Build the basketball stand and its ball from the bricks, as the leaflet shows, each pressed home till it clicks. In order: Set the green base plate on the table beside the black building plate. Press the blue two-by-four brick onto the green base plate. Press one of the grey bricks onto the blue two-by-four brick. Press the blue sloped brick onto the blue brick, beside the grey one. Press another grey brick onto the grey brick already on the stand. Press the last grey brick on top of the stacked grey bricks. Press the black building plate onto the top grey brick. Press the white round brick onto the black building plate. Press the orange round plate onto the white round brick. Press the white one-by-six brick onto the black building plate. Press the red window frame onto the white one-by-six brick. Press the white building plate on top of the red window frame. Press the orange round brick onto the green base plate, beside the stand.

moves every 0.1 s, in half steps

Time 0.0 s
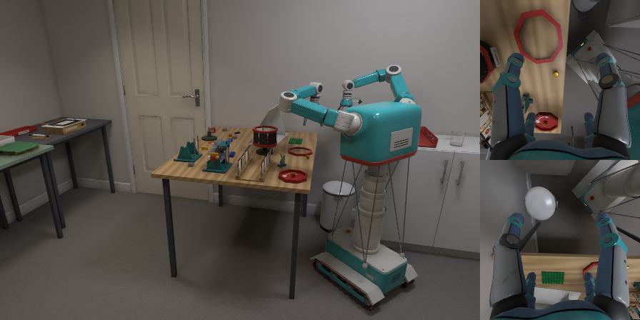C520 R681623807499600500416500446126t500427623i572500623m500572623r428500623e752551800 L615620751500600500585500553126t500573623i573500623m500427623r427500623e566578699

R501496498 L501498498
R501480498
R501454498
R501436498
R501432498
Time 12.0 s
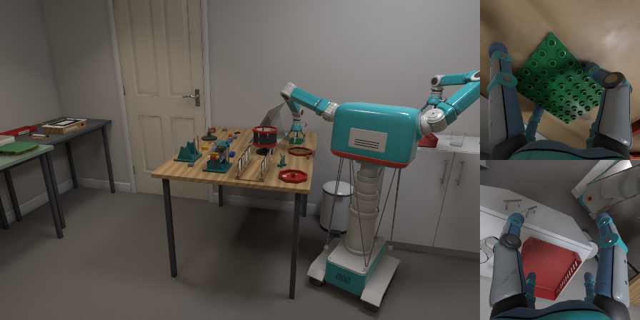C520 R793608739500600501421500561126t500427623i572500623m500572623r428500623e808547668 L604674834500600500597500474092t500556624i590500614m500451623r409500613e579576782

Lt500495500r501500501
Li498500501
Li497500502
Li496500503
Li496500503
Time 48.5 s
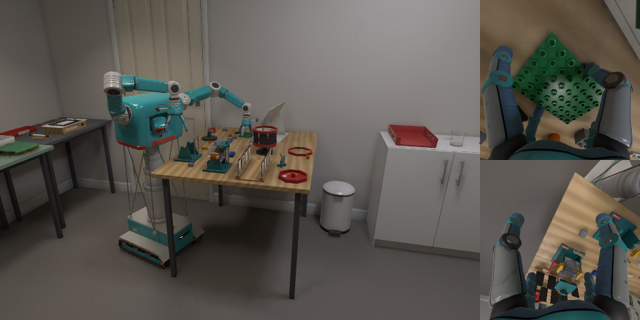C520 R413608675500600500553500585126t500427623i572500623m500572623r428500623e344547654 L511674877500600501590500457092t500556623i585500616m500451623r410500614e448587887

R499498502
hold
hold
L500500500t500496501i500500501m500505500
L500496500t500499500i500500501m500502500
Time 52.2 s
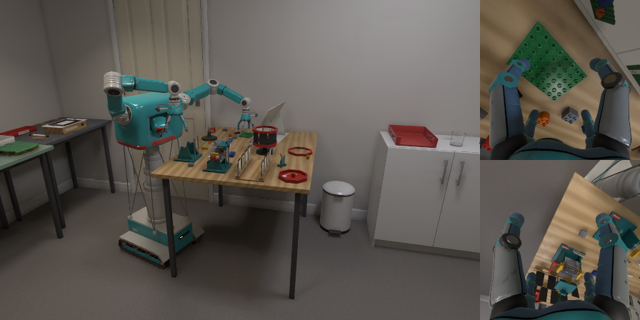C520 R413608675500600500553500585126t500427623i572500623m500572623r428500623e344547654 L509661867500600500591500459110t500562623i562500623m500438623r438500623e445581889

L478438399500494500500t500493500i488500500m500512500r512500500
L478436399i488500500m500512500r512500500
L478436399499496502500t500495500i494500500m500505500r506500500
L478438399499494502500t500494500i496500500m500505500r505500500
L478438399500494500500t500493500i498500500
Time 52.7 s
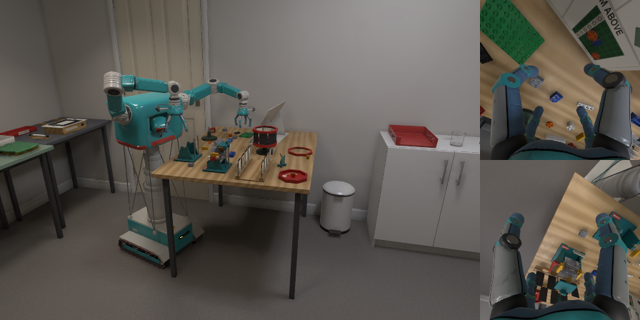C520 R413608675500600500553500585126t500427623i572500623m500572623r428500623e344547654 L503644839500600501593500463090t500553623i549500623m500450623r450500623e448580885

L476438398500494500500t500498501i488500500m500512500r512500500
L476440398t500501500i499500500m500501500r501500500
L477446396497496501500t500498500i494500500m500506500r505500500e544498448
L476458391497494501500i504500500m500496500r496500500
L475470385500494500500
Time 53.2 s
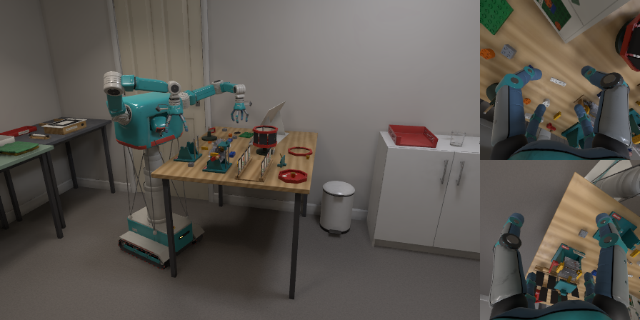C520 R413608675500600500553500585126t500427623i572500623m500572623r428500623e344547654 L497630811500600500595500468079t500549623i544500623m500456623r456500623e459581873

L475488385500494500500i504500500
L475502385500494500500
L475512385500494500500
L473516384
L473518384498496499500
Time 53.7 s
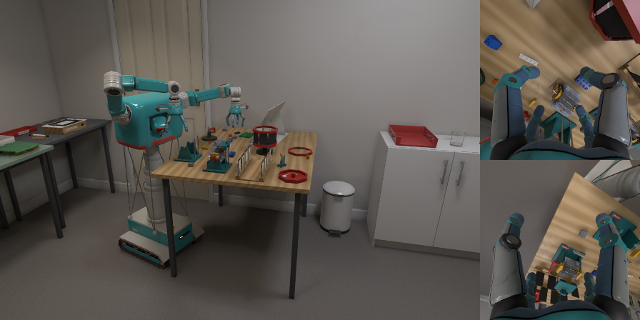C520 R413608675500600500553500585126t500427623i572500623m500572623r428500623e344547654 L490631779500600501596500472082t500548623i547500623m500453623r453500623e471585848

L475520385498494499500e519512398
L475520385499494502500e510508397
L474522387500494500500
L475536393498494499500
L478554406498494499500
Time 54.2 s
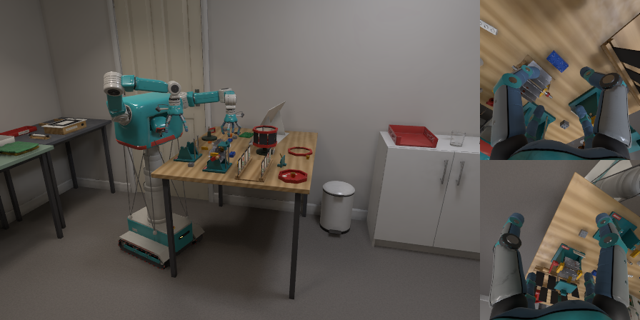C520 R413608675500600500553500585126t500427623i572500623m500572623r428500623e344547654 L483638748500600501597500478082t500548623i547500623m500453623r453500623e473588819

L486580441
L493600471498496499500
L497594491498494499500
L498574499
L499540502
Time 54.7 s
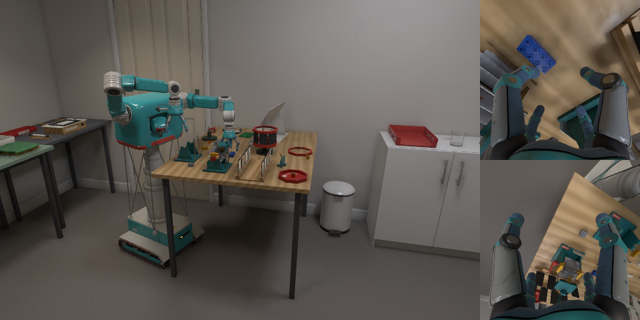C520 R413608675500600500553500585126t500427623i572500623m500572623r428500623e344547654 L481662739500600500598500482082t500548623i547500623m500453623r453500623e472601810

L499510502500500500500
hold
L497496501
hold
hold
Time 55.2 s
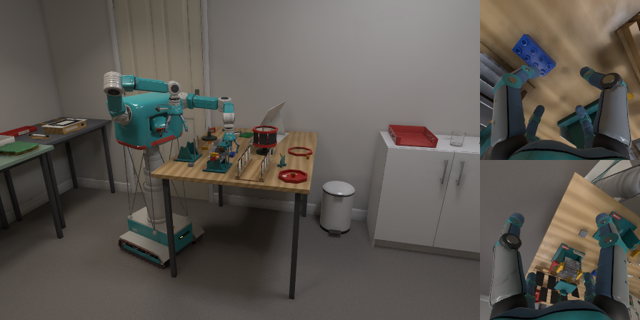C520 R413608675500600500553500585126t500427623i572500623m500572623r428500623e344547654 L481664739500600500598500482082t500548623i547500623m500453623r453500623e472602810

L500508500
L501522498
L500526500
L499522502
L499512502
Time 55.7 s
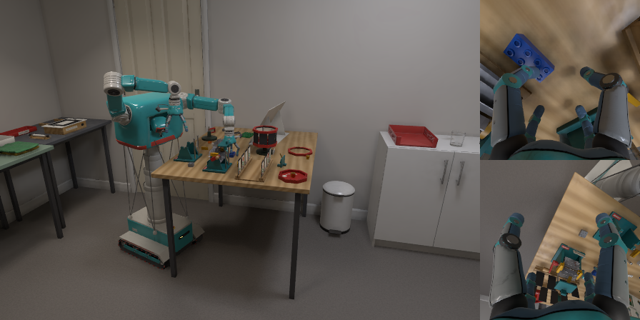C520 R413608675500600500553500585126t500427623i572500623m500572623r428500623e344547654 L482669738500600500598500482082t500548623i547500623m500453623r453500623e472605810

hold
hold
L514502504
L526502508
L532502509
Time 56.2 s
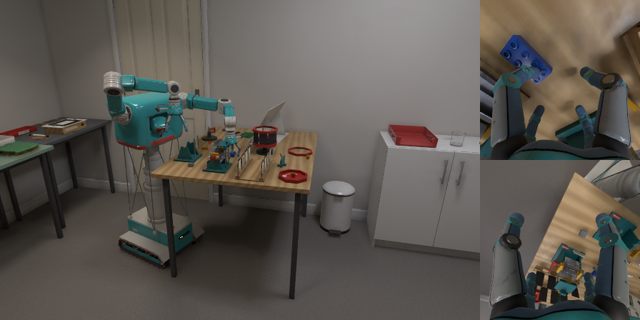C520 R413608675500600500553500585126t500427623i572500623m500572623r428500623e344547654 L484669739500600501598500482082t500548623i547500623m500453623r453500623e472605809

L534502510
L533502512i501500501
L533502512
L534502510
L531502511
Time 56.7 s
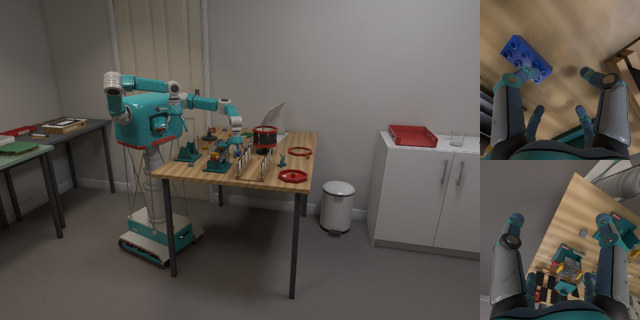C520 R413608675500600500553500585126t500427623i572500623m500572623r428500623e344547654 L493669741500600501598500482082t500548623i547500623m500453623r453500623e472605809

L519502508
L507500504
L502480501i502500501
L502460501
L500464500i501500500
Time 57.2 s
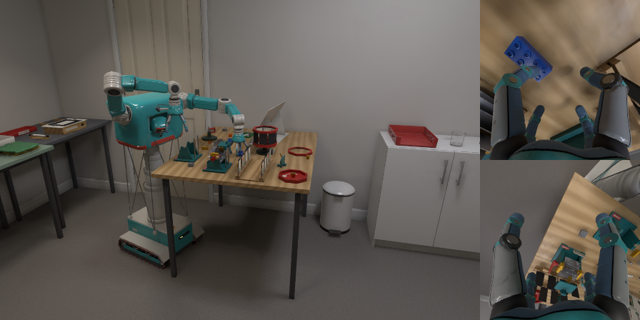C520 R413608675500600500553500585126t500427623i572500623m500572623r428500623e344547654 L496665742500600501598500482082t500548623i549500624m500453623r453500623e472603810

L497484501i499500500
Li499500499
hold
L499494502500498500500
L499474502500488500500
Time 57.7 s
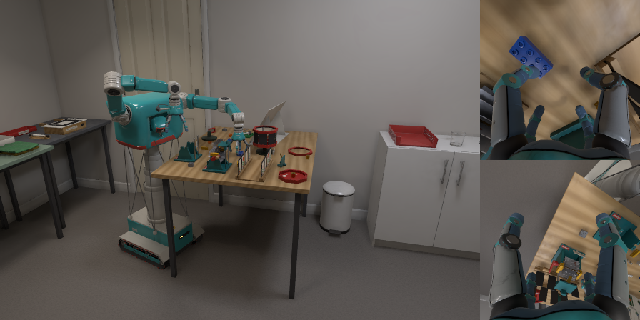C520 R413608675500600500553500585126t500427623i572500623m500572623r428500623e344547654 L496664742500600500598500483082t500548623i548500623m500453623r453500623e472602810

L499456502500474500500
L499464509500450500500
L501486517500430500500
L504504527500420500500
L506514530500418500500
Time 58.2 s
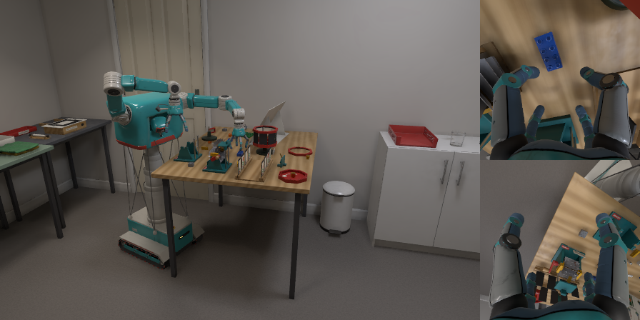C520 R413608675500600500553500585126t500427623i572500623m500572623r428500623e344547654 L496658745500600500595500532082t500548623i548500623m500453623r453500623e473599814

L507518533500418500500
L505518532500418500500
L505516532500418500500
L505516532500422500500
L504514527500432500500
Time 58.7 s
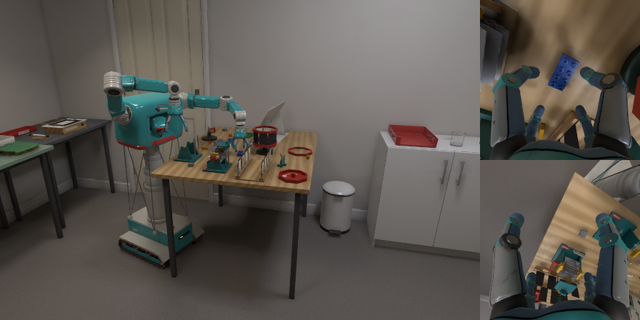C520 R413608675500600500553500585126t500427623i572500623m500572623r428500623e344547654 L498664754499600500546500589082t500548623i548500623m500453623r453500623e474601822

L503510521500448500500
L501504513501470498500
hold
hold
hold
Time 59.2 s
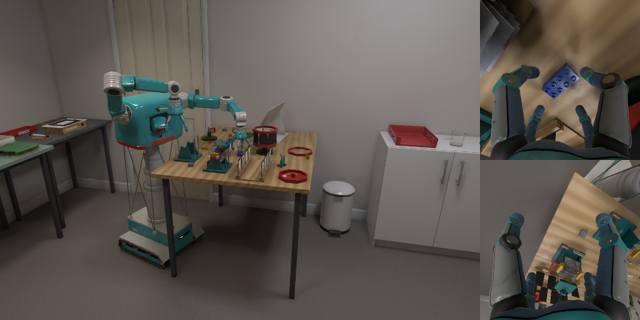C520 R413608675500600500553500585126t500427623i572500623m500572623r428500623e344547654 L499666757500600500522500598082t500548623i548500623m500453623r453500623e474602824

hold
L494500506
L491504511
L493514510
L498524503
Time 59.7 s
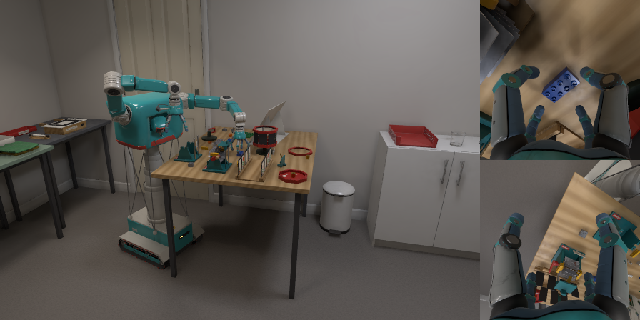C520 R413608675500600500553500585126t500427623i572500623m500572623r428500623e344547654 L498667758500600501522499597082t500548623i548500623m500453623r453500623e474603826

L498526499
L497518501
L499508502
hold
hold
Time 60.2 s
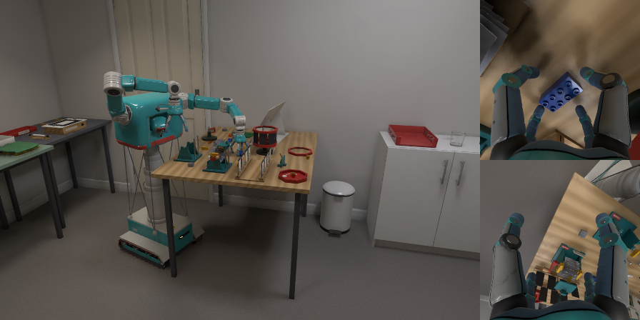C520 R413608675500600500553500585126t500427623i572500623m500572623r428500623e344547654 L498672758500600501522499597082t500548623i548500623m500453623r453500623e474605825

hold
L498496499t500492500i491500500m500508500r508500500
L499496497t500488500i488500500m500512500r512500500
L499496497i488500500m500512500r512500500
Lt500488500i488500500m500512500r512500500
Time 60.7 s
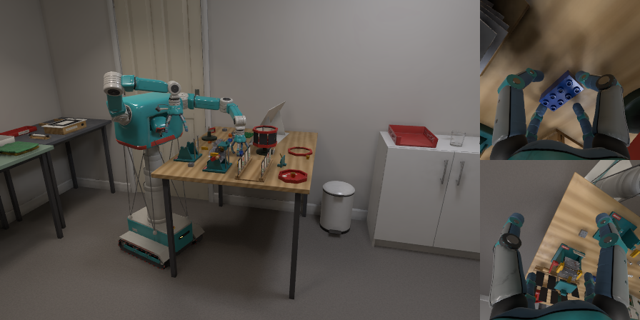C520 R413608675500600500553500585126t500427623i572500623m500572623r428500623e344547654 L498672757500600501522500597063t500538624i539500623m500461623r462500623e474605825

Lt500487500i488500500m500512500r512500500
Lt500500499i488500500m500500499r512500500
Li488500500m500500499r512500500
Lt500499499i491500500m500503499r509500500
Lt500483496i489500495m500518496r511500495
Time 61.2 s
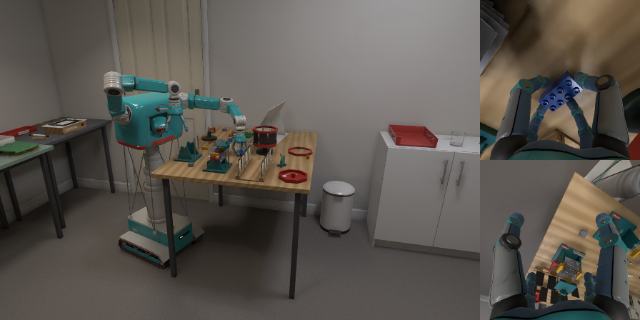C520 R413608675500600500553500585126t500427623i572500623m500572623r428500623e344547654 L498672757500600501522500597062t500537623i523500623m500462623r477500623e474605825

Lt500473492i479500488m500531489r522500487
Lt500468486i472500480m500540481r529500479
Li474500483r528500481
Lm500540481r526500482
Li476500484r526500483
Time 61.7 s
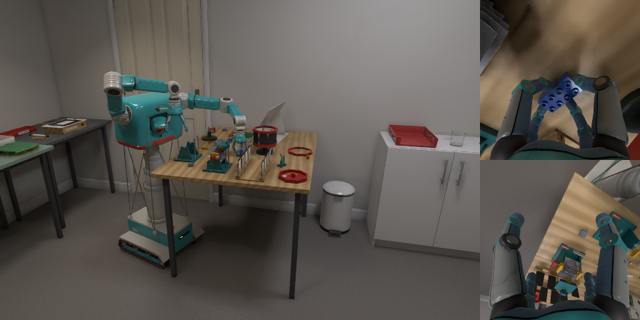C520 R413608675500600500553500585126t500427623i572500623m500572623r428500623e344547654 L498672757500600501522500597057t500533623i519500621m500463623r480500621e474605825

hold
L499496504
L502482530500502500500
L505468558500504500500
L507452588500504500500
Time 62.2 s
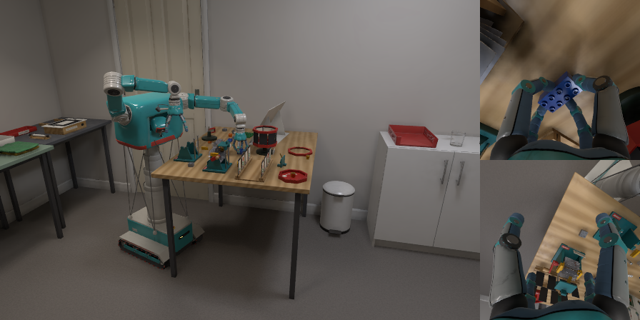C520 R413608675500600500553500585126t500427623i572500623m500572623r428500623e344547654 L499669764500600500524500597057t500533623i519500621m500463623r480500621e474603831

L509444606499506502500
L510440612499506502500
L510440612500506500500
L509440614500506500500
L510442616500506500500
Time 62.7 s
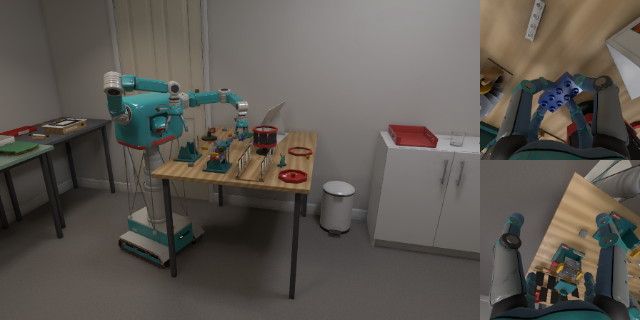C520 R413608675500600500553500585126t500427623i572500623m500572623r428500623e344547654 L502654793500600500529500596057t500533623i519500621m500463623r480500621e469592858

L511452618500506500500
L510466619502506501500
L511486622502508501500
L512506625500508500500
L511526622500506500500
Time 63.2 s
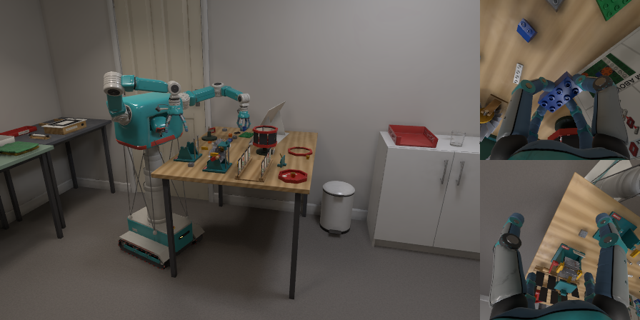C520 R413608675500600500553500585126t500427623i572500623m500572623r428500623e344547654 L505648826500600500535500594057t500533623i519500621m500463623r480500621e456585879

L510540619500506500500
L510546616500506500500i476500485
L511546618503506499500
L511546618503506499500
L510546612500506500500
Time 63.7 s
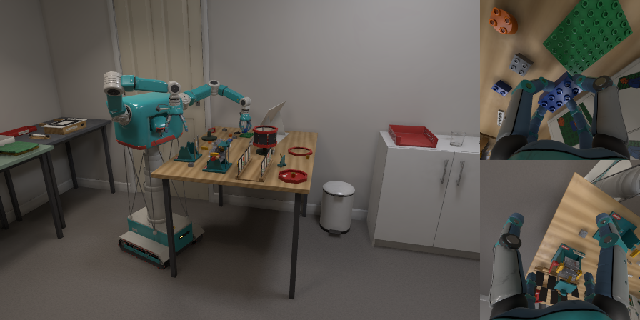C520 R413608675500600500553500585126t500427623i572500623m500572623r428500623e344547654 L509661859499600501540500591057t500533623i519500621m500463623r480500621e447583887

L507538595500506500500
L507528574
L504514541501502498500
hold
L499498502i476499486r525499484
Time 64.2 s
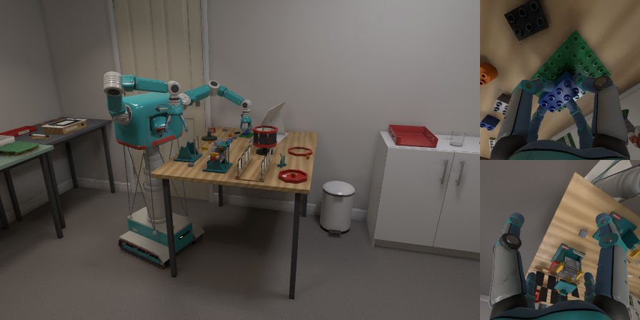C520 R413608675500600500553500585126t500427623i572500623m500572623r428500623e344547654 L510668875500600500543500590057t500533623i519500621m500463623r480500621e445585889

hold
hold
L499504497
L498510496
L498510499
L498506499
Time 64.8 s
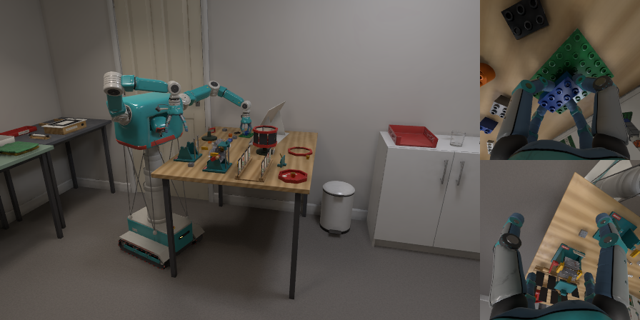C520 R413608675500600500553500585126t500427623i572500623m500572623r428500623e344547654 L510670874500600501543499590057t500533623i519500621m500463623r480500621e446585888

L498504499
L500504500
L499508502
L499516502
L499522502e512506493
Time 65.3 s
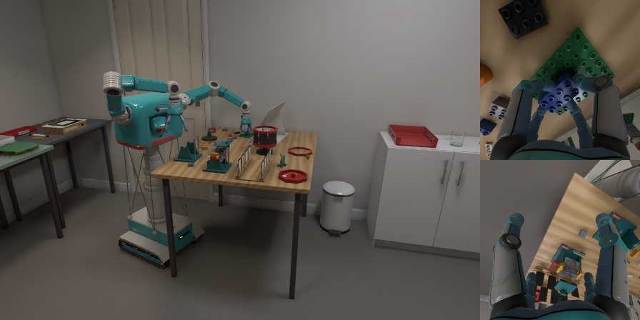C520 R413608675500600500553500585126t500427623i572500623m500572623r428500623e344547654 L510670874501600500543499590057t500533623i519500621m500463623r480500621e446586888

L499528502
L499528502i475500484r526500483
L499526502
L499516502
L499504502
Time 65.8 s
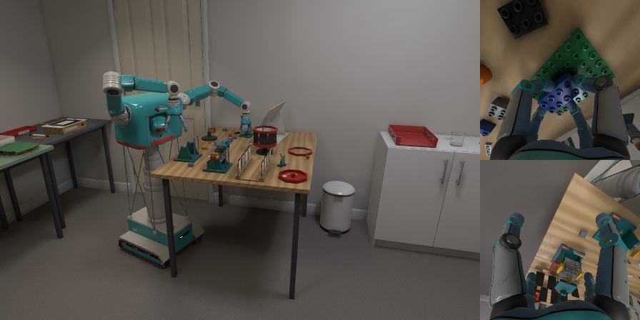C520 R413608675500600500553500585126t500427623i572500623m500572623r428500623e344547654 L510670874501600500543499590057t500533623i519500620m500463622r480500620e447585888

L499502502501500503500
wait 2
L499502502
L499498502
L499496502
L499494502
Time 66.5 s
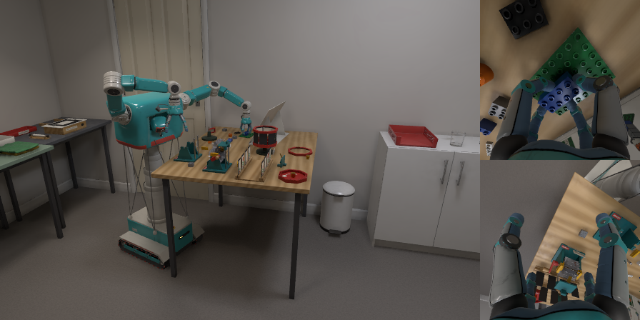C520 R413608675500600500553500585126t500427623i572500623m500572623r428500623e344547654 L510670874500600501543499590057t500533623i519500620m500463622r480500621e447585888

L499496502
L500500500
L500504500
L497504501
hold
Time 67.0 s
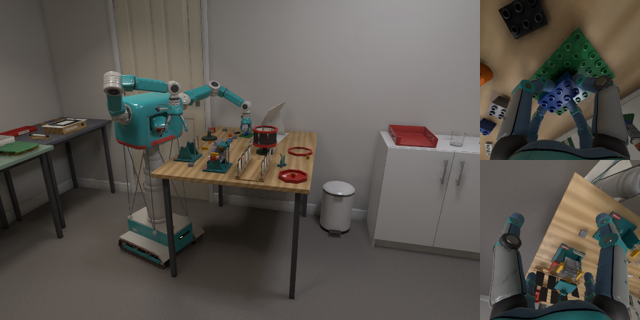C520 R413608675500600500553500585126t500427623i572500623m500572623r428500623e344547654 L510670874500600501543499590057t500533623i519500620m500463622r480500621e447585888

L498502499
hold
L500502500
hold
L501502503
L498502503
hold
L496502502
L494502501
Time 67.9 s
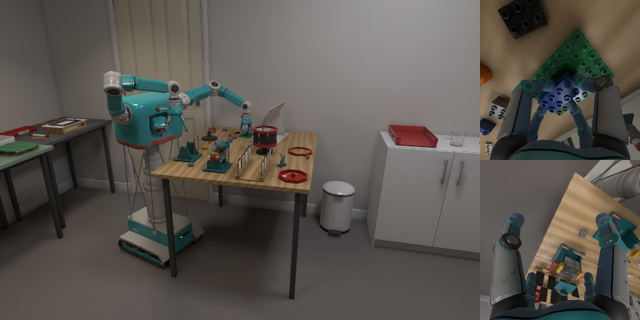C520 R413608675500600500553500585126t500427623i572500623m500572623r428500623e344547654 L511670874500600501543499590057t500533623i519500620m500463622r480500621e447585888

hold
L497504501
L499510502
L499518502
L499526502
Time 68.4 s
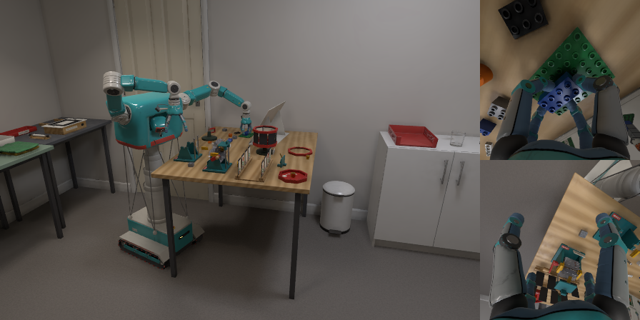C520 R413608675500600500553500585126t500427623i572500623m500572623r428500623e344547654 L510670874500600501543499590057t500533623i519500620m500463622r480500621e447585888

L499532502
hold
hold
L499518502
L497506501
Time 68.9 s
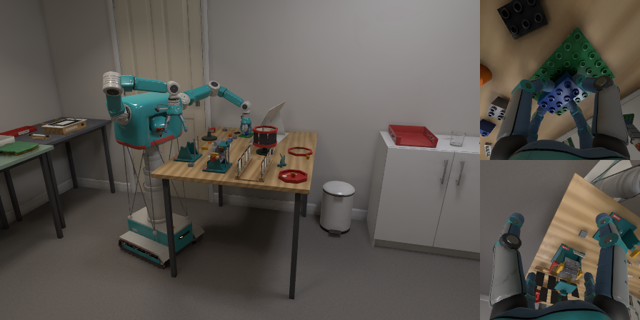C520 R413608675500600500553500585126t500427623i572500623m500572623r428500623e344547654 L510671874500600501543499590057t500533623i519500620m500463622r480500620e447585888

L499504502
hold
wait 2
L497504501
L497502501
hold
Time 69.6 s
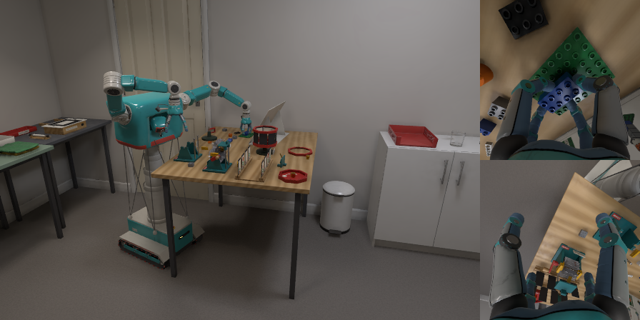C520 R413608675500600500553500585126t500427623i572500623m500572623r428500623e344547654 L510670874500600501543499590057t500533623i519500620m500463622r480500620e447585888

L496502499
L497502498
L500502500
hold
L501502503
L499502504
hold
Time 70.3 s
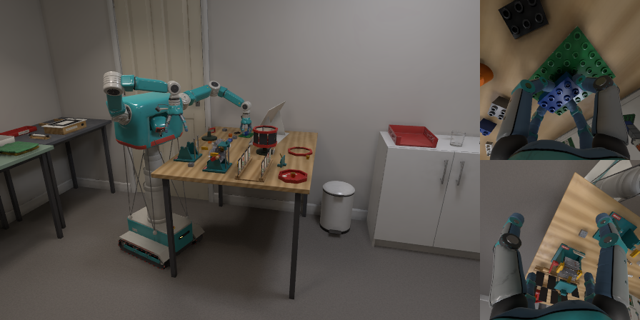C520 R413608675500600500553500585126t500427623i572500623m500572623r428500623e344547654 L510671874500600501543500590057t500533623i519500620m500463622r480500620e447585888

L497502505
L495502504
hold
L496502499
L497502501
L500502500
L500510500
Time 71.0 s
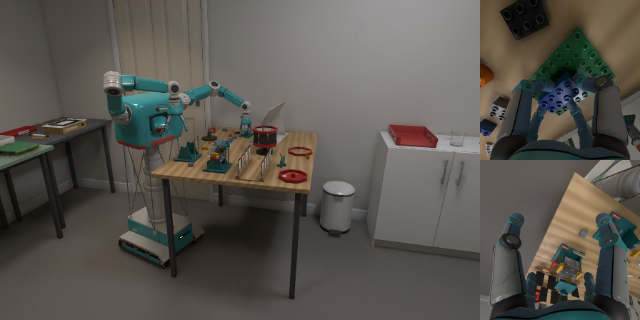C520 R413608675500600500553500585126t500427623i572500623m500572623r428500623e344547654 L510671874500600501543499590057t500533623i519500620m500463622r480500620e446585888

L500518500
L500526500
L500532500
L500530500
L500524500
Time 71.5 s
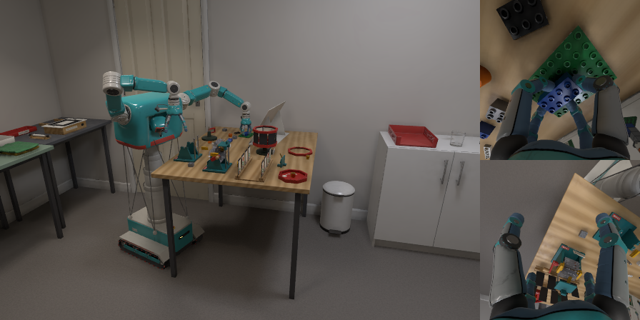C520 R413608675501600500553500585126t500427623i572500623m500572623r428500623e344547654 L510672874501600501543499590057t500533623i519500620m500463622r481500620e447586888

L500512500
L500498500
L500498500
L500498500
hold
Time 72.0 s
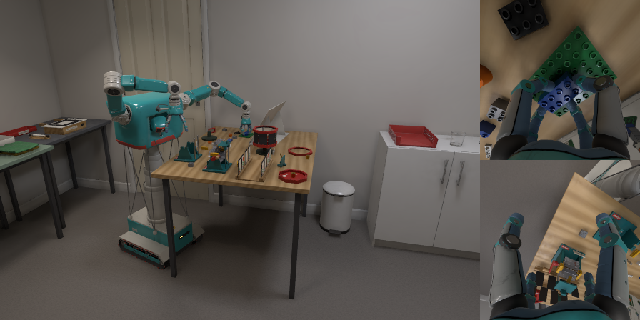C520 R413608675500600500553500585126t500427623i572500623m500572623r428500623e344547654 L510671874500600501543499590057t500533623i519500620m500463622r480500620e447586888

hold
Lt500477492i480500489m500531489r521500489
Lt500492498i493500497m500511498r508500497
Lt500501500i501500500m500499500r499500500
Lt500502500i502500500m500498500r498500500
Lt500503500i503500500m500497500r497500500
Lt500503500i503500500m500497500r497500500
Lt500512499i522500501m500488500r479500501
